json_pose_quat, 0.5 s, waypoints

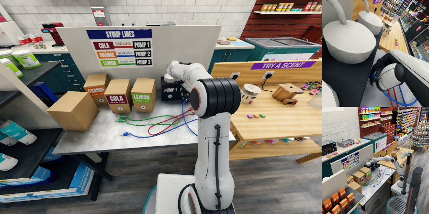R 699 -4 65, 12 8 -99, 2 -100 -8, 12, tips 22 50 177, 34 85 179, 9 83 178, -14 62 79, -32 60 72. Base. Camera 23 161 622, 71 4 -70, 6 -100 0
{"arm": {"position": [0.699, -0.004, 0.065], "rotation": [0.039, -0.997, -0.009, -0.062], "gripper": 0.012, "thumb": [0.022, 0.050, 0.177], "index": [0.034, 0.085, 0.179], "middle": [0.009, 0.083, 0.178], "ring": [-0.014, 0.062, 0.079], "little": [-0.032, 0.060, 0.072]}, "base": [0.000, 0.000, 0.000]}

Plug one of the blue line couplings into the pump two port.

{"arm": {"position": [0.708, -0.003, 0.064], "rotation": [0.040, -0.997, -0.012, -0.063], "gripper": 0.000, "thumb": [0.024, 0.077, 0.167], "index": [0.031, 0.069, 0.173], "middle": [0.008, 0.070, 0.172], "little": [-0.031, 0.059, 0.072]}}
